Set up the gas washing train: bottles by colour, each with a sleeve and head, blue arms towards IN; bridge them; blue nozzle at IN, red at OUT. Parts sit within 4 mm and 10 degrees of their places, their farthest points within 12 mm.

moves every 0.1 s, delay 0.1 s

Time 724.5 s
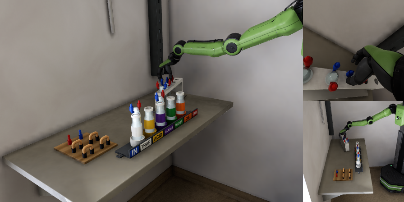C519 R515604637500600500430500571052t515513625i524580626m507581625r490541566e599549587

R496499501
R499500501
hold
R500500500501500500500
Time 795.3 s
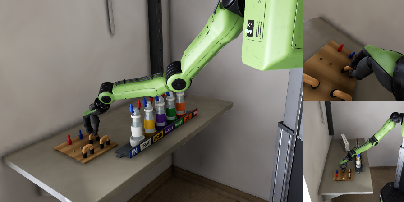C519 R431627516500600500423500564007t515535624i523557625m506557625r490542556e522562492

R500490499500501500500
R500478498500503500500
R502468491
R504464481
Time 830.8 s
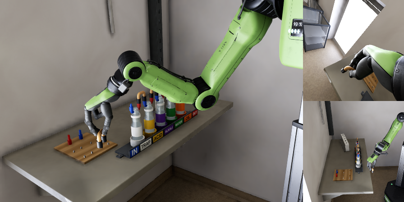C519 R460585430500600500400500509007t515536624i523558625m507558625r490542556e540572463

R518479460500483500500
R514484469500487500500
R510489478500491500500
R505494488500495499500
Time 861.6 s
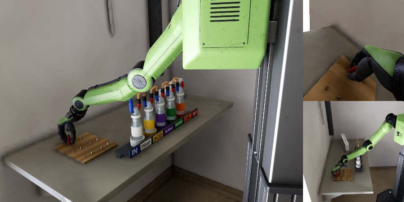C519 R405634513500600500414500551020t515529625i523565625m507565625r490540567e490558479

Rt500505500i500496500m500495500
Rt500505500i500496500m500495500
Rt500500499i500495500m500499500
Rt500500499i500495500
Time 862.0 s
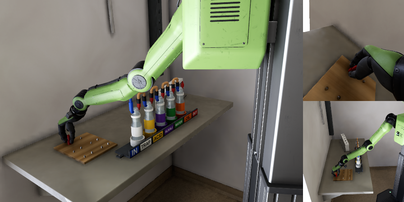C519 R405634513500600500414500551012t515533625i523560625m507560626r490540567e490558479

Ri500495500
Rt500507499i500499500m499496499r500500499
Rt501514496i499497498m499493497r500500497
Rt502517495i499496498m499492497
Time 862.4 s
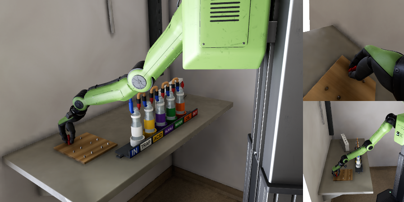C519 R405634513500600500414500551010t515534624i524557626m506560626r490540566e490558479

Rt501514496i499495498r500500497
Ri499494498r500500497
Rt500513496m500492497r500500497
Ri499493497r500500497
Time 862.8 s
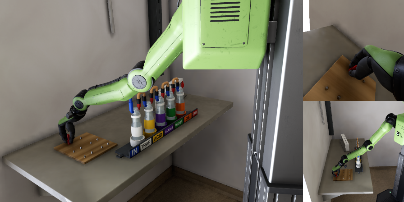C519 R405634513500600500414500551007t516536624i524557625m506559625r490540562e490558479

R500498500t500514495m500492496r500500497
R500489500t500515495
R501478501500502500500i498494498m500491496r500501497
R509470506500505500500
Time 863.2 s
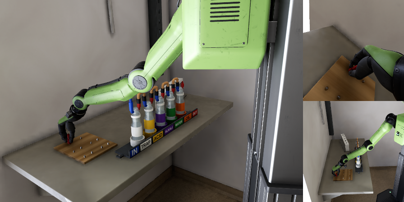C519 R405632513500600500414500551007t516536624i524556625m506559625r490540559e491558479

R517465512500508500500t500516494
R525465518500511500500t500517494i498492497r500501499
R529466522500513500500t500519493m500490495
R532467524500515500500t500518493i498491497r500502499
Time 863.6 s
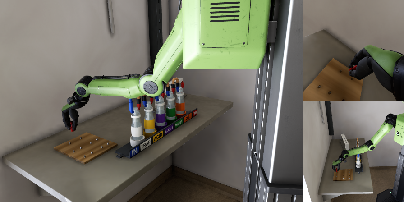C519 R412617519500600500422500562007t516536624i523557625m506559625r490542556e504564485

R532467524500516500500
R532469523500517500500
R530470522500518500500
R528472521500518499500
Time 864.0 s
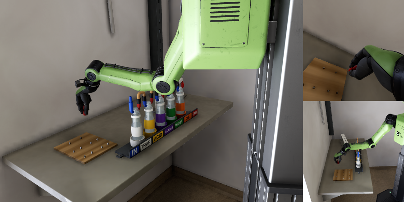C519 R424605528499600500436499577007t515536624i523557625m506559625r490543555e512564491

R526474520500518499500
R524476519500518499500
R523477517500518500500
R522478516500518500500
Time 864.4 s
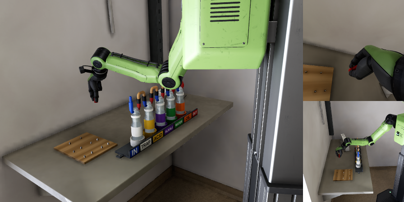C519 R434594537500600500459500591007t515536624i523557625m507559625r490544555e516561499

R521479515500518499500
R517482513500516499500
R513486511500513500500
R508493506
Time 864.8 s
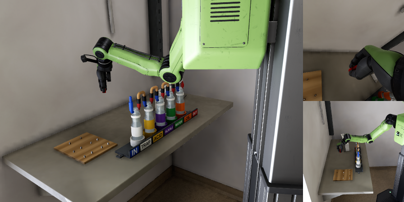C519 R443585543500600500483500599007t515536624i523557625m507559625r490544555e518557505

R504497502500502499500
hold
hold
B500500499
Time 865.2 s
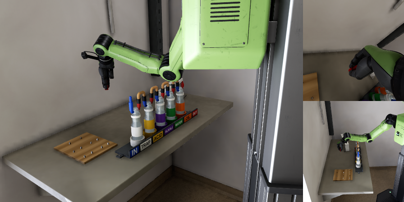C519 R445583545500600500489500599007t515536624i523557625m507559625r490544555e518556506

B500500493
B500500480
R501500500 B500500465
R502500501 B500500451
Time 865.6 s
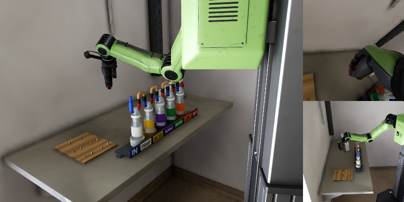C519 R452583550500600500494500600007t515536624i523557625m507559625r490544555e523556508

B500500441
B500500432
R500500500 B500500426
R500500500500501500500 B500500423
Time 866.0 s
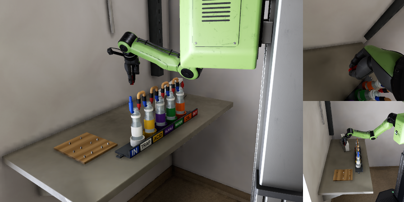C519 R477583565500600500510500599007t515536624i523557625m507559625r490544555e537556511

B500500424
B500500427
B500500432
B500500441
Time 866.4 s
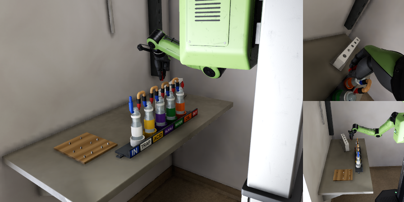C519 R517583578500600500535500594007t515536624i523557625m507559625r490544555e565556511

B500500451
B500500464
R499500499 B500500478
hold
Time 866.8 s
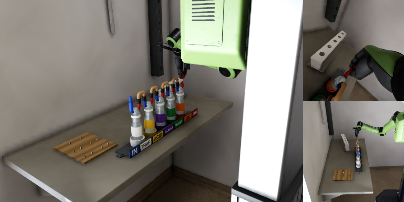C519 R536583580500600500545500589007t515536624i523557625m507559625r490544555e575556509

R498499500500499500500
hold
hold
hold
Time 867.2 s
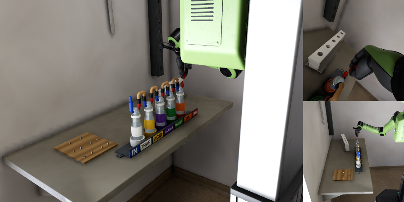C519 R536583580500600500545500590007t515536624i523557625m507559625r490544555e576556508

R498503499501493498500
R496506498502486496500t501522491i498489495m499487494
R496510498501487496500
R497510499501492498500t501523491i498489495
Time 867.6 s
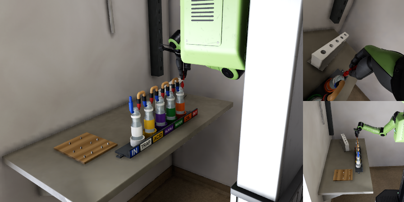C519 R535585580504600502533497594007t515536624i523556625m506559625r490544555e578557507

R498511499501495500500
R499511500500497500500
R500511500500498500500
R500511500500498500500
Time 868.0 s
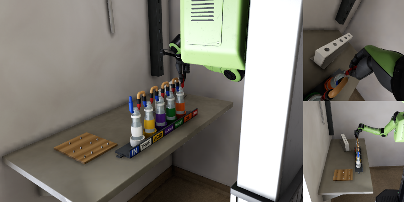C519 R535589580504600503527496596006t514536624i524556624m506559625r490544555e579558505

R501511499
hold
hold
hold
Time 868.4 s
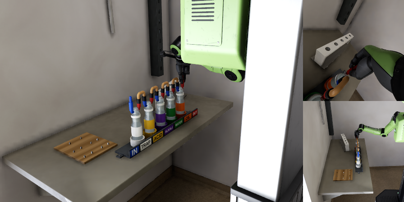C519 R535590580504600503525496597006t514536624i524556624m506559625r490544555e579559504

R500503500499501500500t501512496i499495498m500493497
R500500500t500499500i500499500m500499500
R500500500499501500500t500498500i500501500m500501500
Rt500498500i500503500m500503500
Rt500497500i500504500m500504500
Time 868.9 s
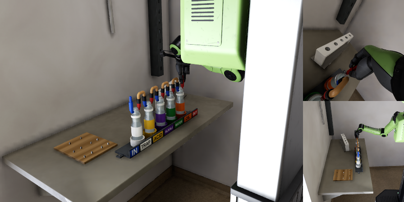C519 R535590580504600503526496596010t514534624i524557625m506561626r490544555e579559505

Rt501494500i500507500m500506500r500499502
Ri500506501r500499505
Rm500502500r500499505
R500495500500502500500r500499505
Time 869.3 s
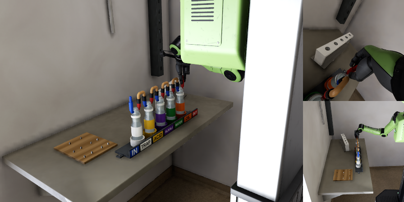C519 R535590580504600502526496596021t514529624i524563625m506566625r490543558e579559505

R501485500500506501500i500501500m500499500r500499505
R501475500499510502500r500499504
R500470500498514503500r500499503
R500465500499514503500t501493500i500508500m500507500r500499502
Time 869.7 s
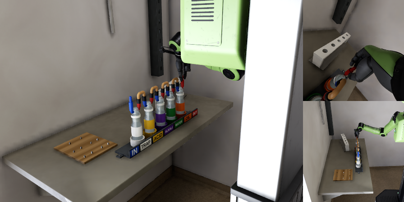C519 R535585580503600502534497594023t514528624i524565625m506566625r490541564e578557507

R500459500499511502500t501487500i500514500m500514500
R501459500500506501500t500488500m500512500
R501467500500503500500
R501479500
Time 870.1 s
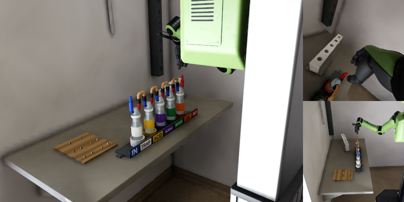C519 R534569580500600500548500588045t515517624i524577625m506577626r490540566e573552513

R500490500t500499500
hold
hold
hold
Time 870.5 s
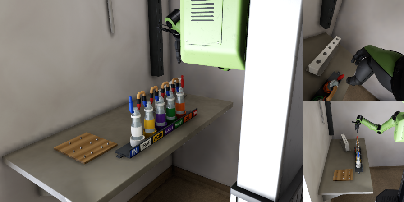C519 R535563580500600500549500587050t515514624i524579625m506579626r490540566e572550515

hold
hold
hold
hold
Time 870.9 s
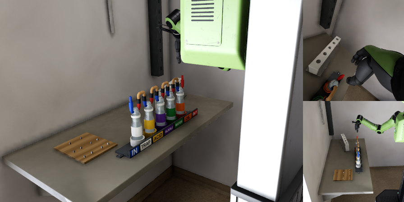C519 R535563580500600500549500587050t515514624i524579625m506579626r490540566e572550515

hold
hold
hold
hold
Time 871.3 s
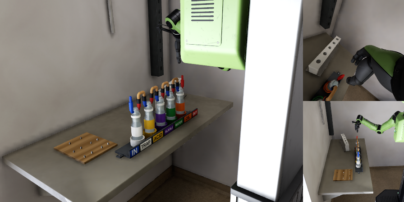C519 R535563580500600500549500587050t515514624i524579625m506579626r490540566e572550515

done
